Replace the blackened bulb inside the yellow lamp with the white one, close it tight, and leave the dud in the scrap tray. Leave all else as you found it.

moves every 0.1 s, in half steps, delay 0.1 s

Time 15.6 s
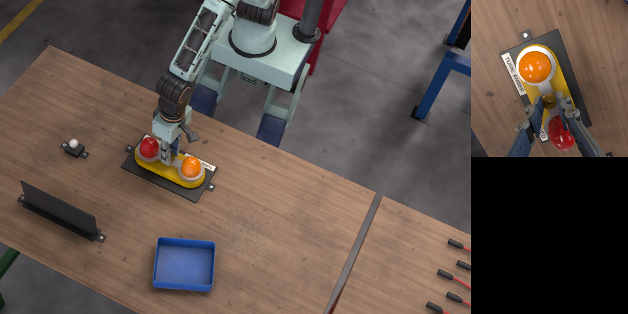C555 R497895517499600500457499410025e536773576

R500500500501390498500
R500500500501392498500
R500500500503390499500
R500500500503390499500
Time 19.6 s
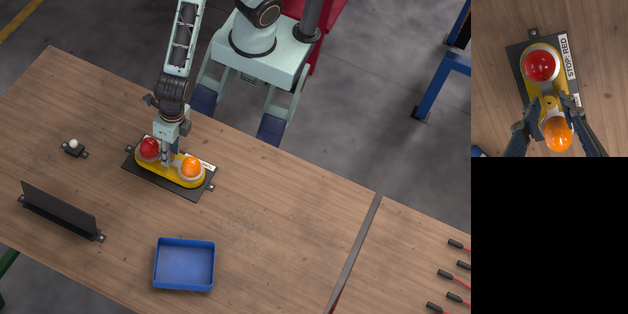C555 R497895517500600500550500587037e516775586

R500500500500610500500
R500500500500610500500
R503500499500610500500
R500500500502610501500
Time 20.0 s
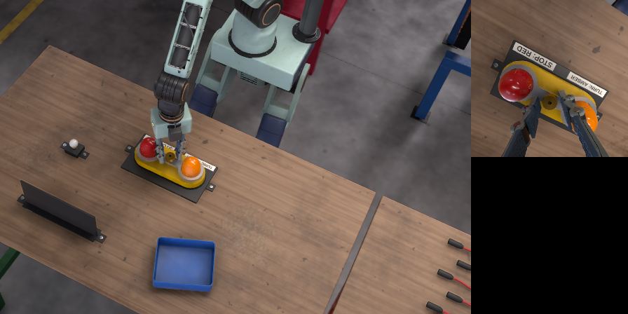C555 R497895517500600500598500522037e521774583

R499500502502610501500
R500500500500610500500
R500500500500608500500
R500500500500608500500
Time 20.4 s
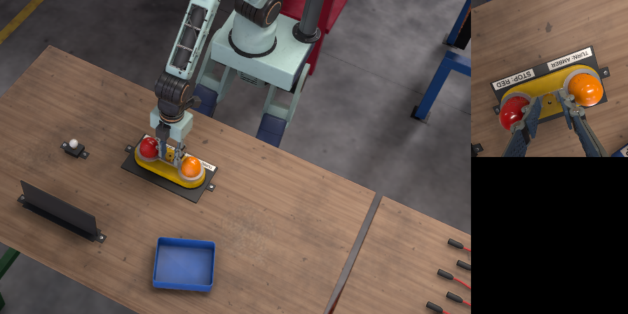C555 R497895517500600500581500442037e526773580

R500500500502610501500
R500500500502610501500
R500500500500610500500
R500500500500608500500
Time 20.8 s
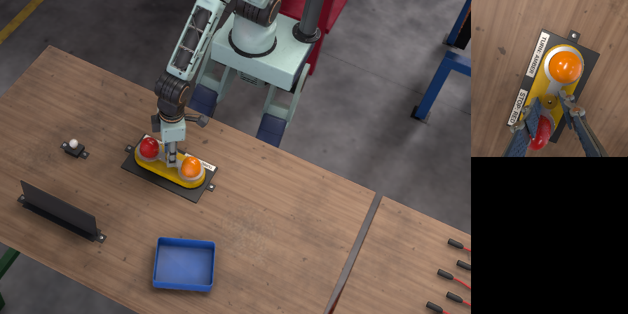C555 R497895517500600500512500401037e531773578

R500500500502610501500e517500492
R500500500502610501500
R500500500499610502500
R500500500499608502500
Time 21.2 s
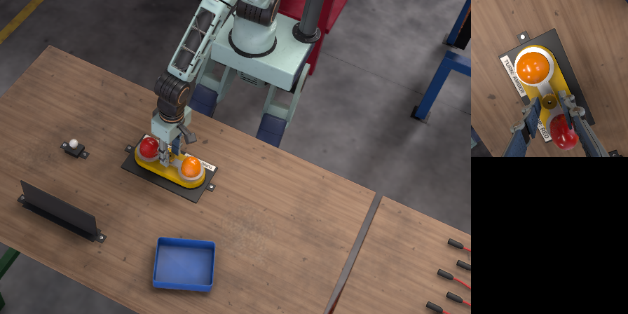C555 R497895517501600501435501424037e535773575

R500500500502610501500
R500500500502610501500
R500500500500604500500
R500500500500582500500
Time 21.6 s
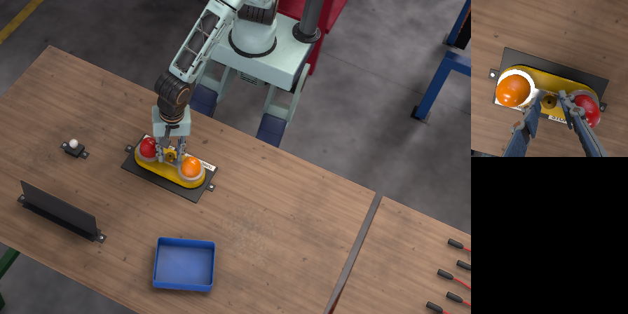C555 R497895517500600500400500497037e541774573

R500500500500554500500
R501500498500528500500
hold
hold
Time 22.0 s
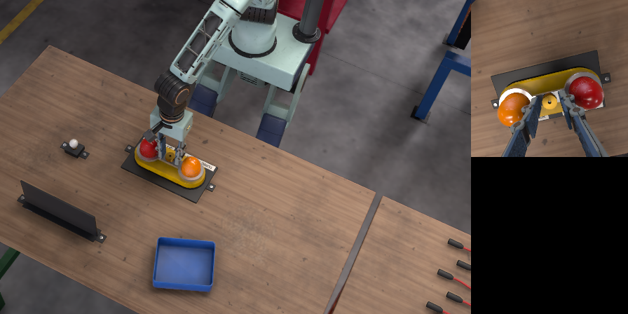C555 R497895516501600500409501541037e544775571

R500500500500500500475
hold
hold
hold
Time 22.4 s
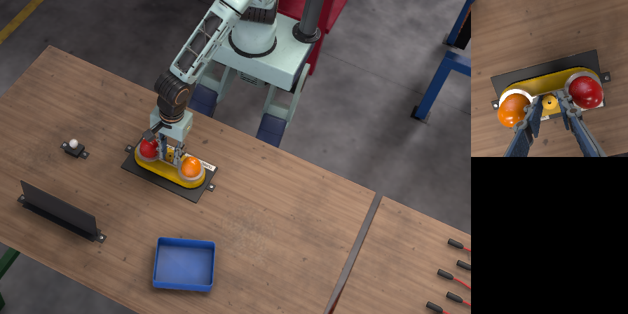C555 R497895516501600500409501541026e544775571

hold
hold
hold
hold
R500500500500482500500
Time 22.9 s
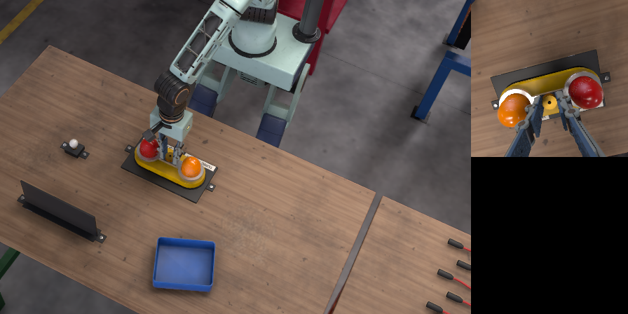C555 R497895516501600500409501541026e544775571

R500500500500458500500
R500500500500430500500
R500500500500408500500
R500500500500396500500
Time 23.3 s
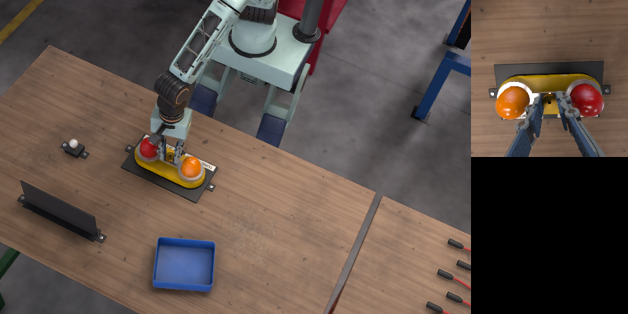C555 R497895516500600500401500512026e542774572

R500500500500394500500
R500500500500394500500
R500500500500392500500
R500500500498394499500
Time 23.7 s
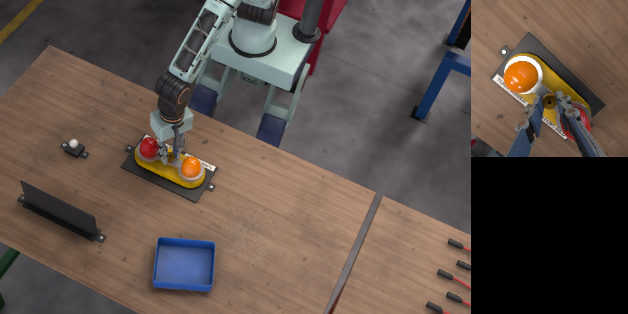C555 R497895516500600500422500437026e537773575

R500500500498394499500
R500500500499392497500
R500500500501392498500
R500500500500392500500
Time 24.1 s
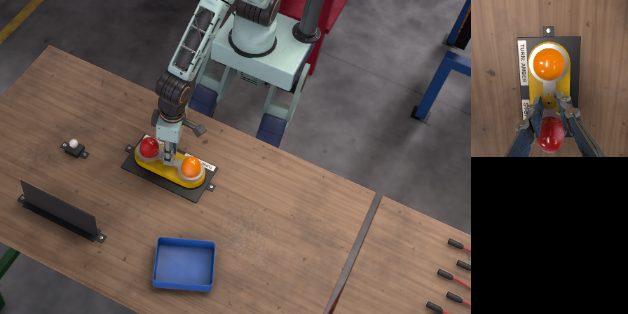C555 R497895516500600500492500400026e533773577

R500500500499392497500e470500516
R500500500501392498500
R500498500500392500500
R500498500498394499500
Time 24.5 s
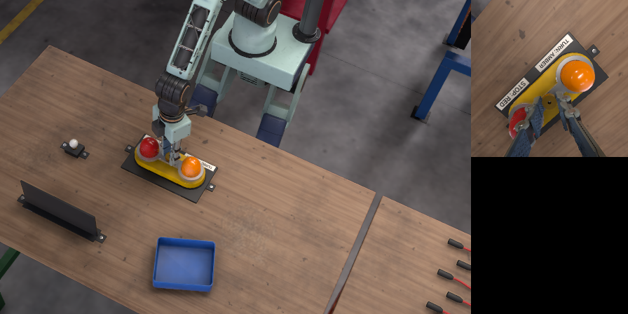C555 R497895517500600500567500426026e527773580

R500500500498394499500
R500500500501392498500
R500500500500392500500
R500498500500392500500
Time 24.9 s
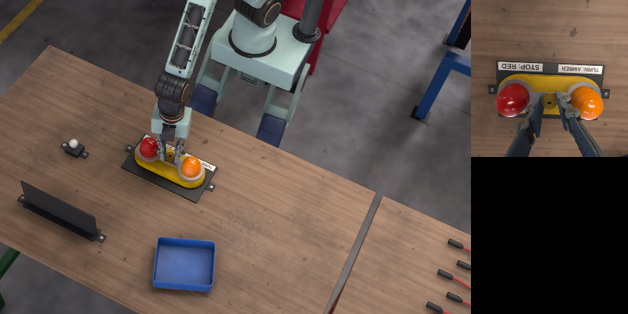C555 R497895517500600500600500498026e523774582

R500500500500392500500
R500500500500392500500
R500500500498392499500
R499498502498394499500
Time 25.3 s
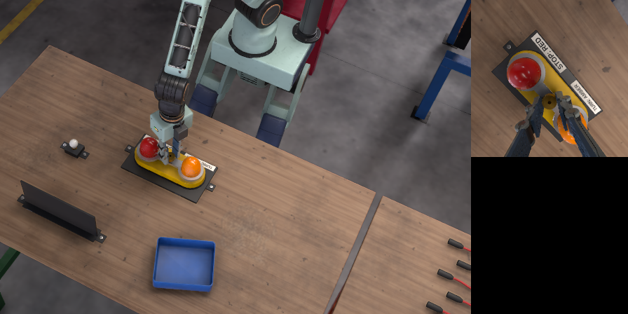C555 R497895516500600501570500572026e518775585

R500498500500394500500
R500498500500392500500e466512515
R500498500500392500500
R500498500498394499500
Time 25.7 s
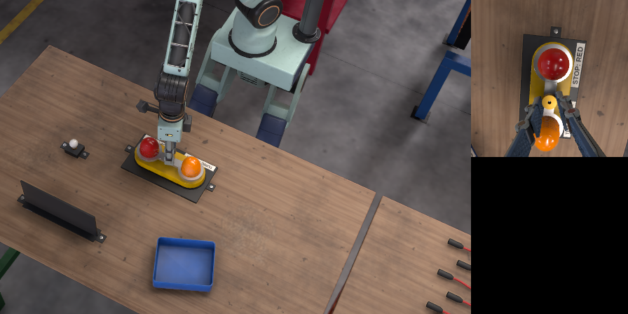C555 R497894517500600500496500600026e511776588

R500496500498392499500
R500496500500392500500
R500498500500400500500
R500498500500422500500
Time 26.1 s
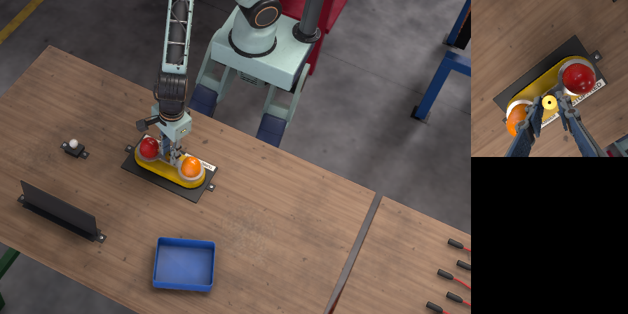C555 R497894517500600500425500566026e504779591

R500498500500448500500
R500500500500472500500
R500500500
hold
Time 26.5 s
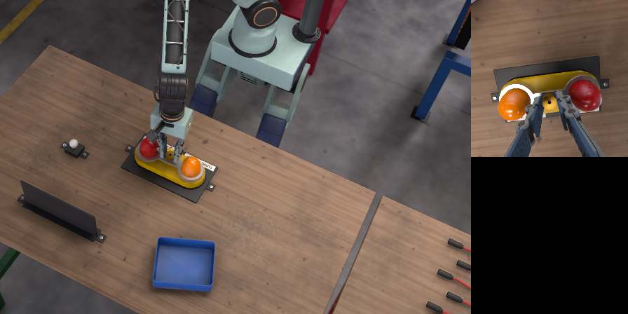C555 R497894517500600500404500528026e501782593

hold
R500490500
R498478499
R497474493500504500500
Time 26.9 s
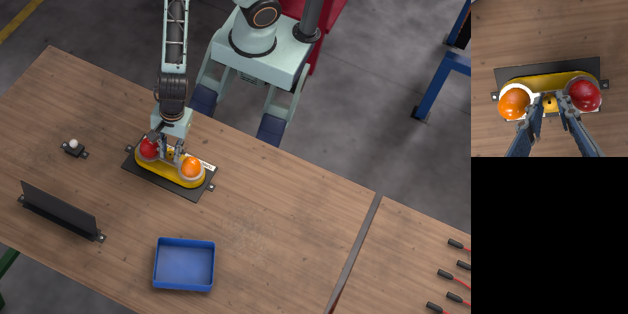C555 R497893517500600500404500528026e501781593

R494478484501512498500
R485488466500522500500
R477498448500530500500
R473502440500534500500
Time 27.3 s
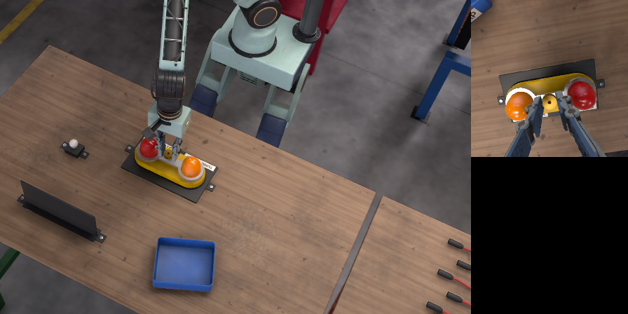C555 R495888513500600500407500536026e501782591

R473502440500536500500
R474500442499536502500
R476504443499536502500
R478514451499536502500
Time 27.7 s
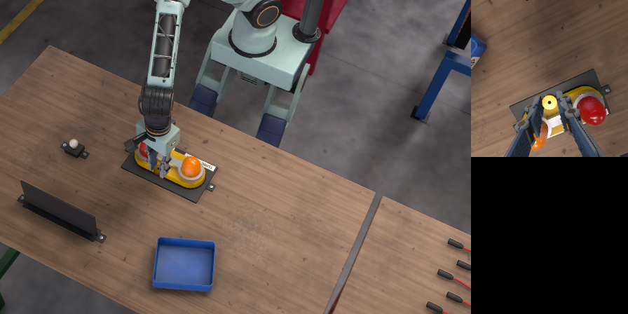C555 R489888500501600501420500560026e500789580

R481528460499536502500
R488548475499536502500
R495564487499534502500
R498562496499526502500
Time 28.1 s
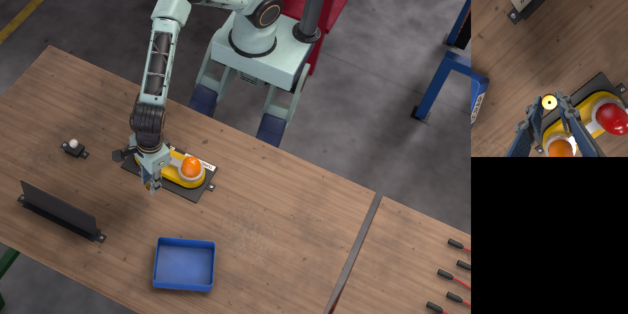C555 R485895491500600501439500579026e500796571

R500550500500518500500
R502534501500510500500
R500522500500504500514
R500508500
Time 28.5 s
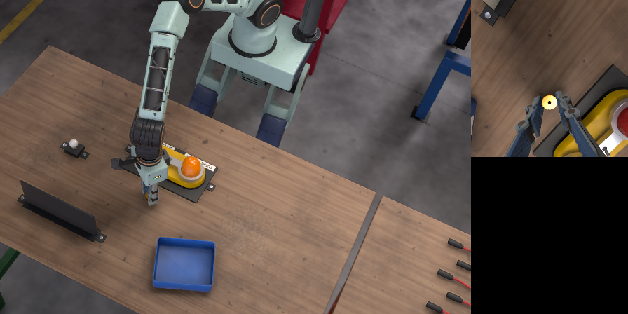C555 R485906490500600501452499588026e499800568

hold
hold
hold
hold
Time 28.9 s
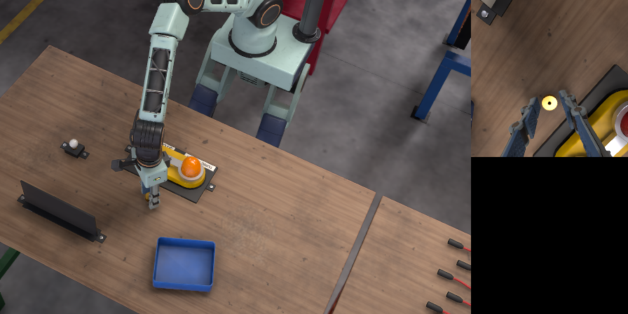C555 R485907490500600501452500588040e499800568

R500482500500504500500
R500462500500510500500
R500432500499518502500
R501412503500526500500
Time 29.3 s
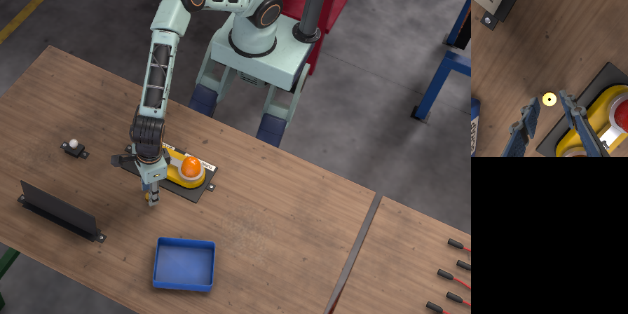C555 R485901490500600501457500590040e500798569

R508408517500538500500e520454531
R516420537500550500500
R528452565501562498500
R538480583501570498500
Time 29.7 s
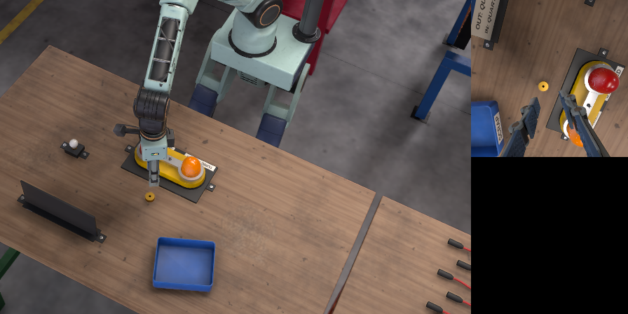C555 R488883496500600499488501599040e505788576

R539498589503568499500
R538506583503562499500
R525528556501542498500
R514550529501524498500
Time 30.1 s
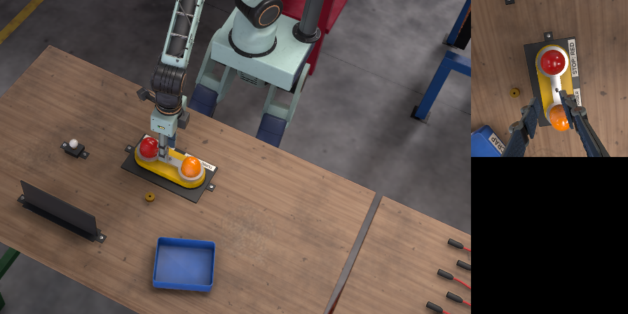C555 R496883514500600500536500593040e515774588

R505560511503510499500
R503556502
R500540500
R500528500
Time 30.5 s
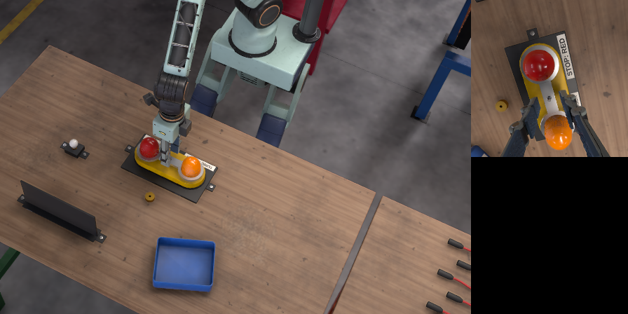C555 R497895517500600501542499591040e514775586

R500514500
hold
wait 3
R497498501500500500470
hold
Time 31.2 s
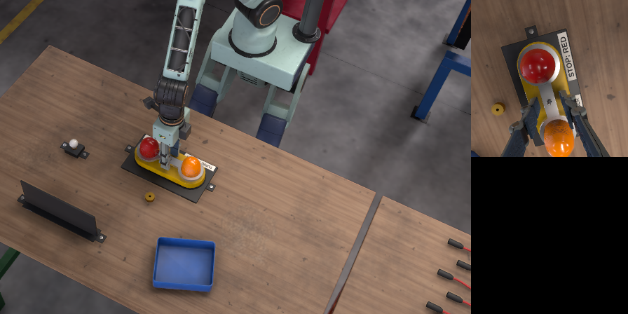C555 R497898517500600501542499591040e513777585

R498500499
hold
hold
hold
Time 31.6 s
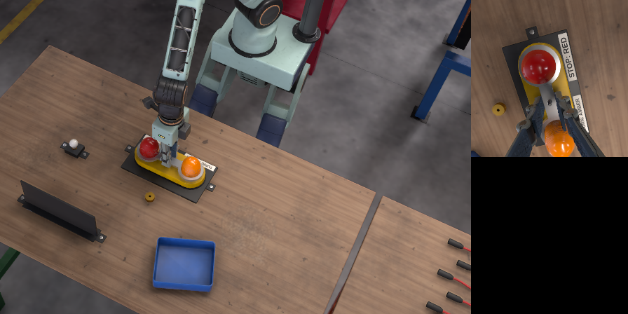C555 R497898517500600501542499591023e513777585

hold
hold
R500488500
R500476500
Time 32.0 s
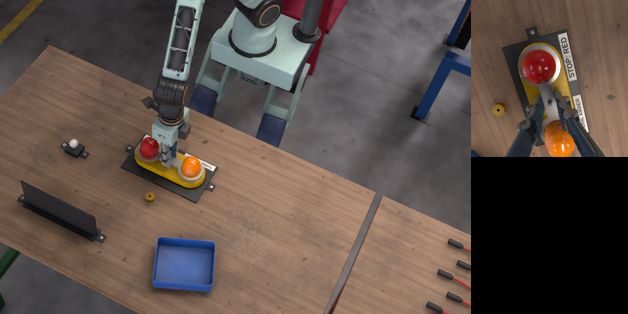C555 R497898517500600501542499591023e513777585

R500466500
R500464500
R500476500
hold
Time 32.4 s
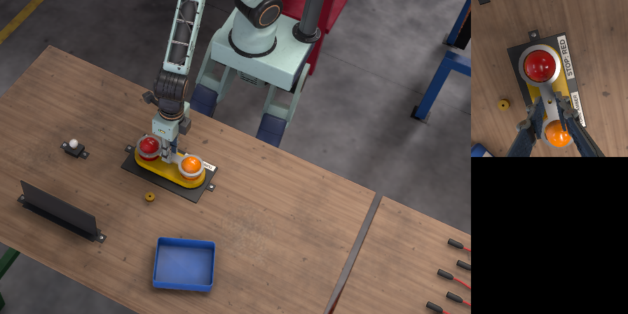C555 R497891517500600500542500591023e515774587

hold
R500482500
R502464501
R505454511
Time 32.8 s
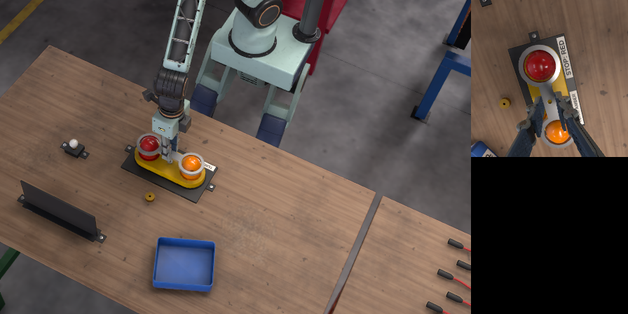C555 R497889517500600501542499591023e516774588

R510456521
R522470549
R536490575
R542500591500500500500
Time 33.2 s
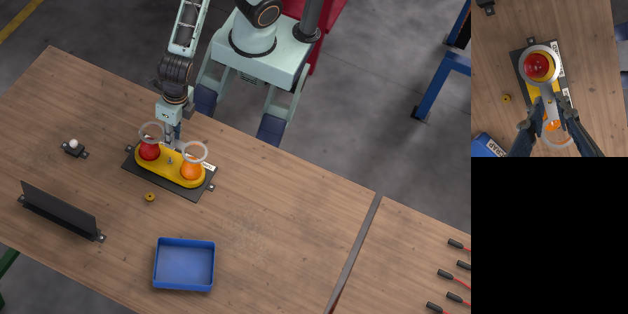C555 R499881522500600500542500591023e522769595

R542506588
R534532571
R524560550
R511584527
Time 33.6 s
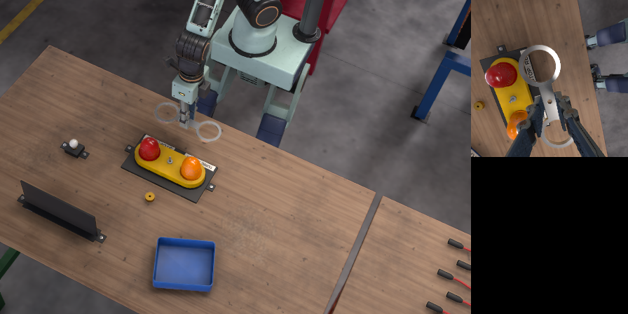C555 R508884540499600500542501591023e535762606

R504592508
R500576500
R500554500
R502534501
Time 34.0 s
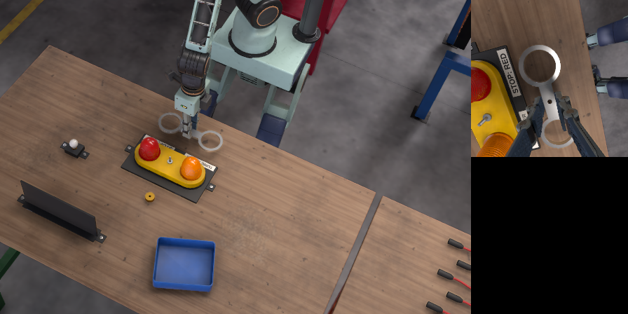C555 R509902544500600501542499591023e526766599

R502522501500500500517
R500510500
hold
hold
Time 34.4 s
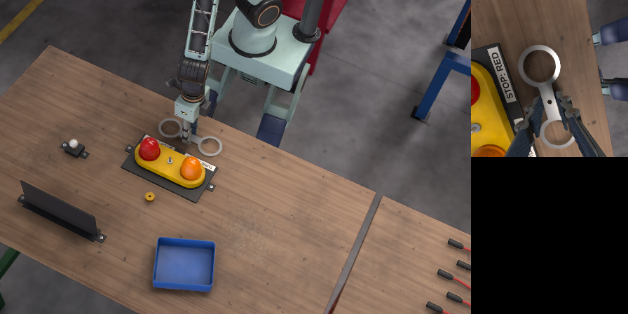C555 R510907544500600501542499591032e522768595

hold
hold
R500484500498496503535
R498462499496490507500
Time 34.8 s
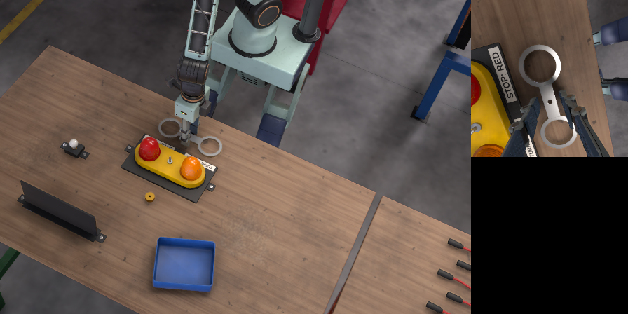C555 R510907544500600501541499591040e522768595

R497434498491480513500
R493414496489472519500
R482418488490462529500
R470436477490454537500
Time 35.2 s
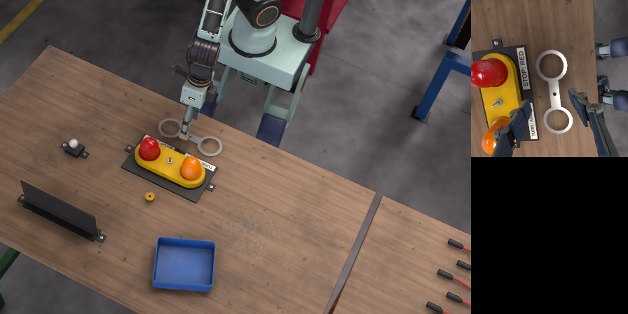C555 R508891543488599492525510596075e536762605

R458462469492452540500
R451482465493452543500
R454494464496458541500
R460494466499462538500
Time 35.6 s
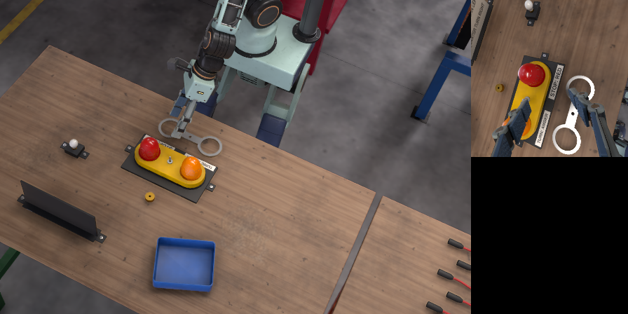C555 R499884536464591478484517597075e546760611

R462496470500466539500
R461496471502468540500
R465496469501468537500
R474494475501476530500
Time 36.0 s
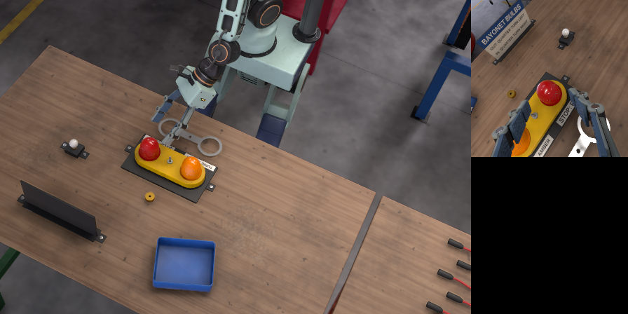C555 R491883529446578467456507589075e543761607

R481496485501486520500
R491498492500494510500
hold
hold
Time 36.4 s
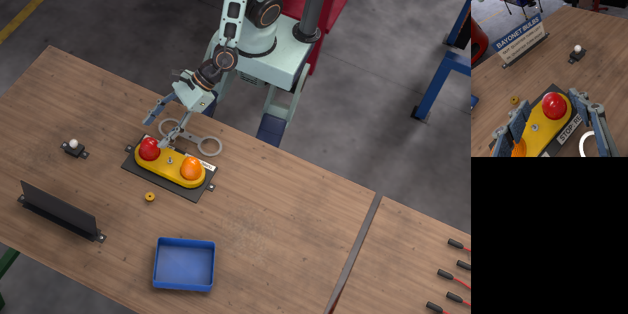C555 R487882526440571463447500585075e539762603

R496520499500500500494e470510487
R491540496
R486556495
R487556494
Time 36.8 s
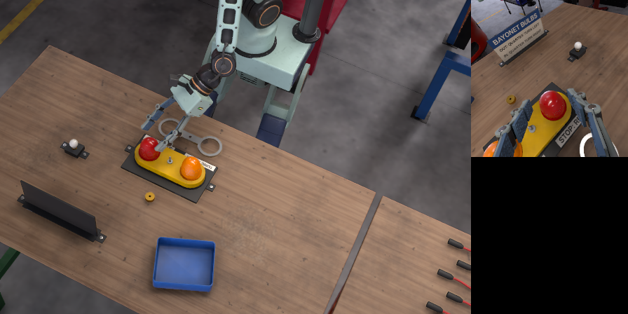C555 R486888526440571463447500585069e533764600

R487546494
R490530493
R495514497
R500504500
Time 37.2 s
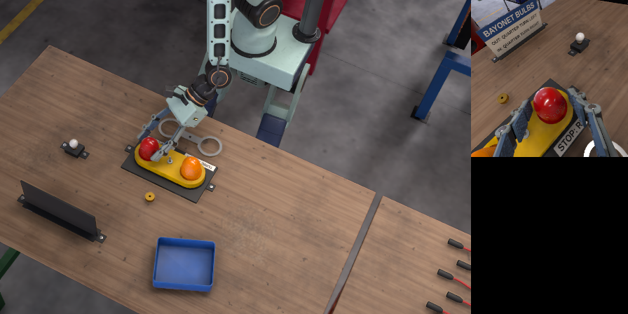C555 R483897524440571463447500585069e523770592

hold
R500500500500500500479
R500500500
hold
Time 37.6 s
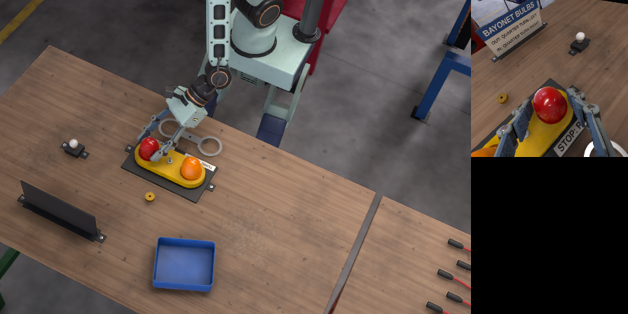C555 R483897524440571463447500585061e522770591

hold
hold
hold
R500500500500500500495
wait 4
R500488500
R500474500
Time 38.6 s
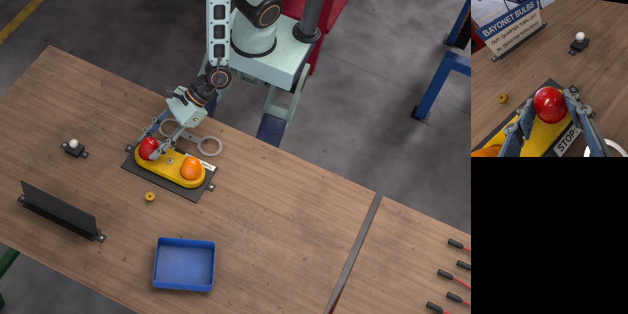C555 R483897525440571463447500585051e522770591

R500456500
R497444501500502500500
R491446506500504500500
R478456514500506500500
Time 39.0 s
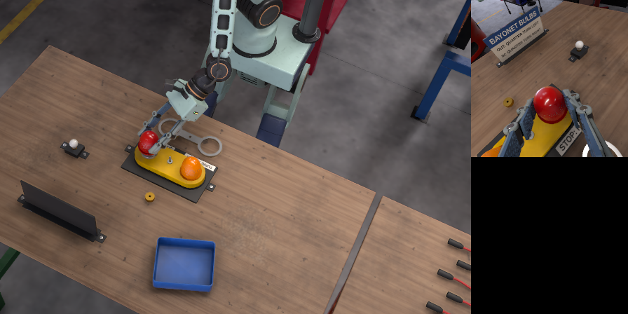C555 R483888525440571463447500585051e530765598

R453476534500512500500
R432492551500520500500
R420500557500524500500
R419502559500524500500
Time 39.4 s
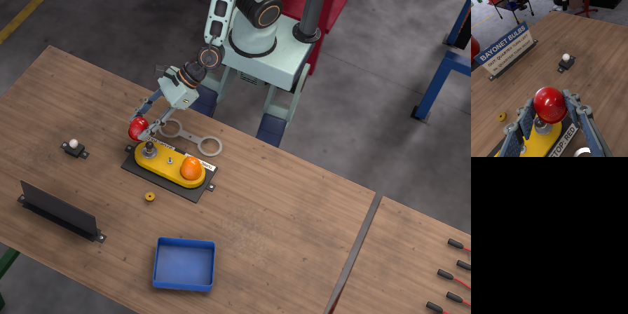C555 R474882532437571469455500589051e535763603

R427520554502522501500
R440540546501518503500
R462568528501512503500e421532471
R485586512
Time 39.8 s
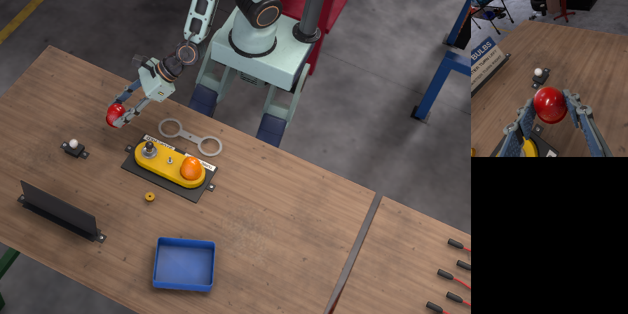C555 R458887543433571479470500595051e528765602

R496578502
R502556501
R502534501
R502522501498500499519
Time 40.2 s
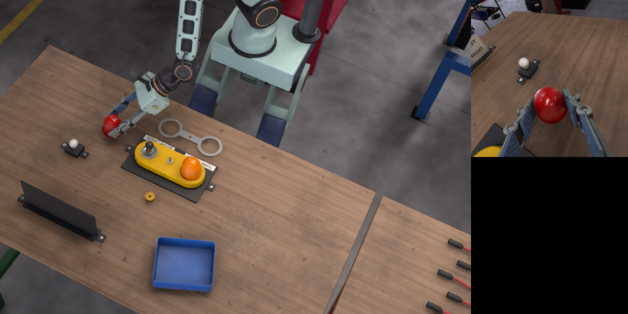C555 R456903545432571481472499596051e511774594

hold
R500502500
hold
hold
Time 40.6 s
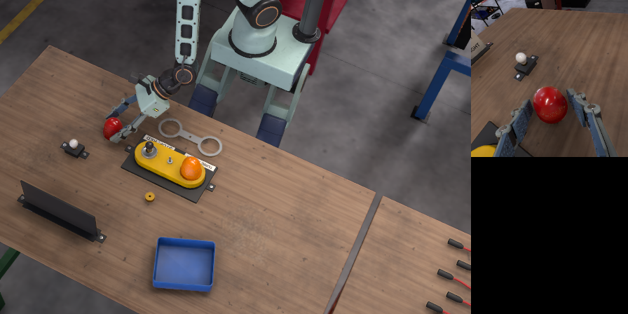C555 R456905545432571480472500596071e509776593

hold
R506482502
R511462502
R521436502499502497500
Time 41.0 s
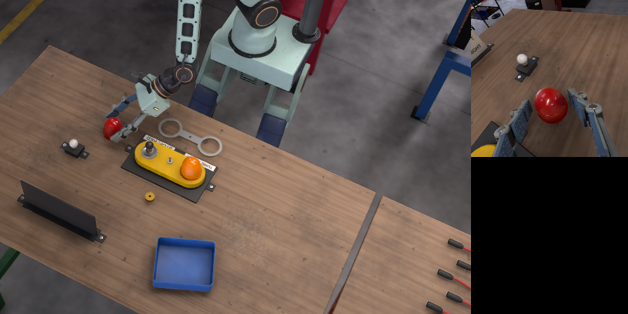C555 R457903545432571480472500596071e510775594

R528420502498506492469
R532432492495514482500
R533454479490524472500e549476531
R531476468487530465500e514492519
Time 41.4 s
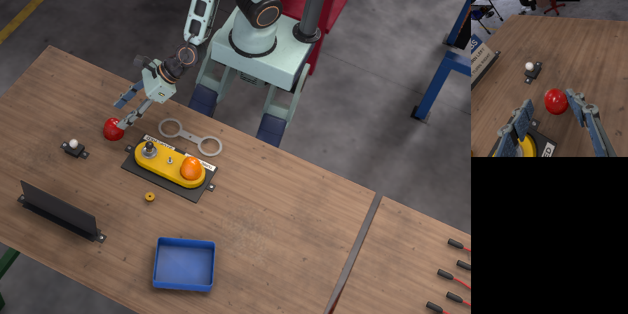C555 R463888544438576483480505598058e528765602

R532486464487534462500
R533494462488536461500
R536494461490540457500
R536492461493544457500
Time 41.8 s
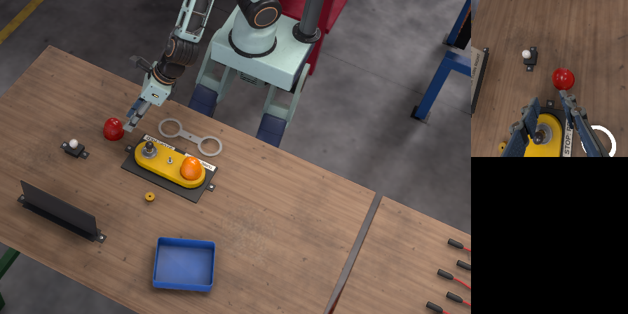C555 R470885536458590489510516598040e528764604

R539492461496544456500
R539494461499544458500
R536494464501544462500
R530494470504538469500
